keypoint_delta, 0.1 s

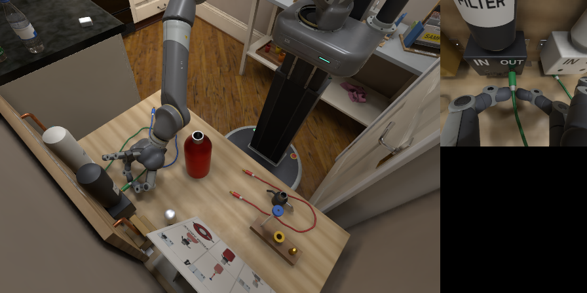R -240 741 308, -51 71 -49, -69 0 72, 7, tips 0 -17 158, 30 124 158, 0 14 160, -30 124 157. Camera 792, 7 84 54, 100 -8 0

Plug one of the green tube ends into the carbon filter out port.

R499499499494500506505500495t500504500i500501499m500495500r500500501
